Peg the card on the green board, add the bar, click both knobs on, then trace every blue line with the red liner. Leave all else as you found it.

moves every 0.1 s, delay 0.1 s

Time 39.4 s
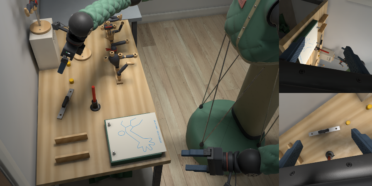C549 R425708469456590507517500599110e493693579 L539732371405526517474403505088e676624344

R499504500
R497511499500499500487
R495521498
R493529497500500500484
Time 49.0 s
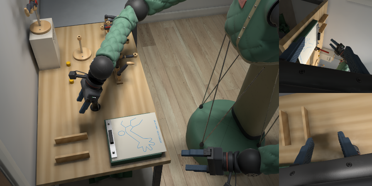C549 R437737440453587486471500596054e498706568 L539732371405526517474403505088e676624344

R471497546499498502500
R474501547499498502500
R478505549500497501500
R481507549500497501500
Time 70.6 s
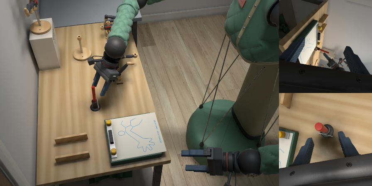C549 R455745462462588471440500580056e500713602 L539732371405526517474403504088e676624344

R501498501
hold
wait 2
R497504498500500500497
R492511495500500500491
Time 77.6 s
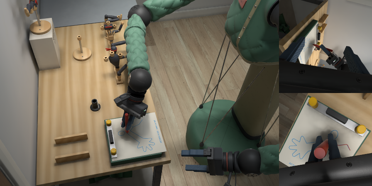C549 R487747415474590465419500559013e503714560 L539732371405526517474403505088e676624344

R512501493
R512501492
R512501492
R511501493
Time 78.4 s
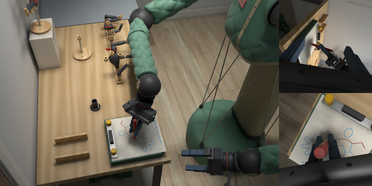C549 R496747408474590465419499559013e505714552 L539732371405526517474403505088e676624344

R510501494
R509501494
R504501493
R499501492
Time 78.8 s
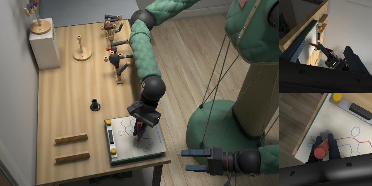C549 R499747405474590465419499559013e506714550 L539732371405526517474403505088e676624344

R495501490
R495501489
R496501489
R499501491
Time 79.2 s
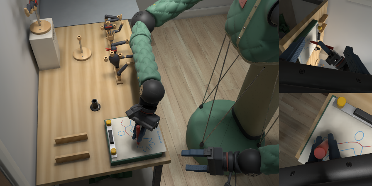C549 R498747400475590466419500559013e508713544 L539732371405526517474403505088e676624344

R503501496
R507501500
R511501503
R511501505
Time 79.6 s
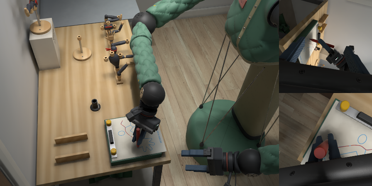C549 R499747398474590465419500559013e508713544 L539732371405526517474403505088e676624344

R511501506
R509501506
R506501501
R503501496
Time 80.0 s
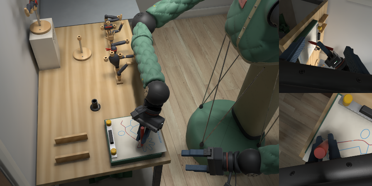C549 R502747400474590465419500559013e508714545 L539732371405526517474403505088e676624344

R503501492
R503501491
R503501491
R503501492
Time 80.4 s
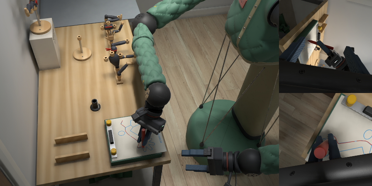C549 R503747397474590466419500559013e509713541 L539732371405526517474403505088e676624344

R505501494
R506501497
R507501501
R507501505
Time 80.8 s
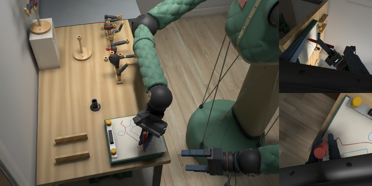C549 R505747394474590465419500559013e510713539 L539732371405526517474403505088e676624344

R505501508
R503501510e503507501
R501501511
R501501512
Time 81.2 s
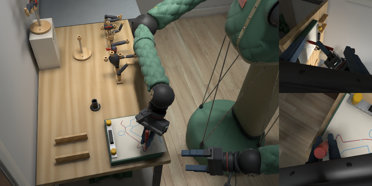C549 R506747397474590464419501559013e509715542 L539732371405526517474403505088e676624344

R500501511
R500501509
hold
hold
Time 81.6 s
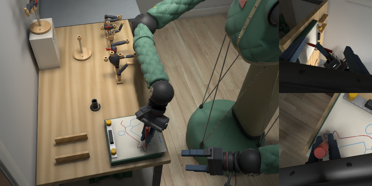C549 R506747400475590464419501559013e509716545 L539732371405526517474403505088e676624344

hold
R502501500
R504501497
R507501494
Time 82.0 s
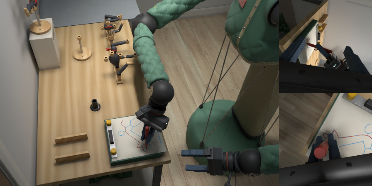C549 R507747400474590465419500559013e509715545 L539732371405526517474403505088e676624344

R508501493
R509501493
R509501493
R509501497
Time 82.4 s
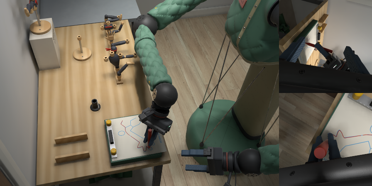C549 R510747397474590465419499559013e510715540 L539732371405526517474403505088e676624344

R509501501
R507501505
R504501508
R499501509
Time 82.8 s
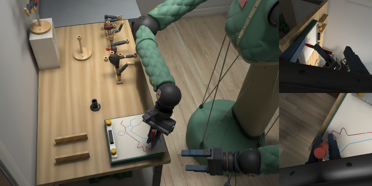C549 R512747397474590464419500559013e510716541 L539732371405526517474403505088e676624344

R496501510
R494501510
R493501511
R493501510
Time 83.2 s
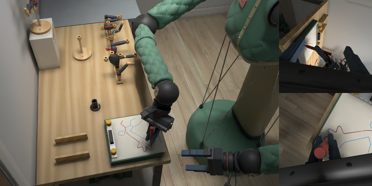C549 R510747401475590464419501559013e509716545 L539732371405526517474403505088e676624344

R494501508
R499501504
R505501502
R510501500
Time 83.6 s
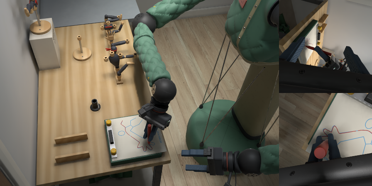C549 R509747402474590465419500559013e508716546 L539732371405526517474403505088e676624344

R513501500
R512501500
R511501500
R509501503
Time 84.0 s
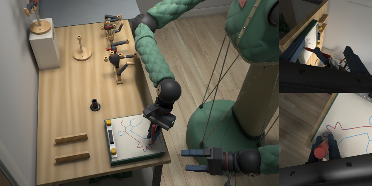C549 R514747402474590465419500559013e509716545 L539732371405526517474403505088e676624344

R507501506
R502501508
R499501508
R495501507
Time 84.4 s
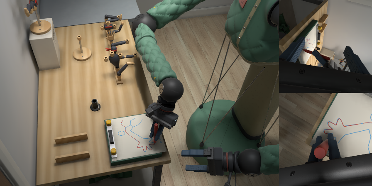C549 R515747404475590464419501559013e508717547 L539732371405526517474403505088e676624344

R493501505
R490501504
R489501504
R490501504
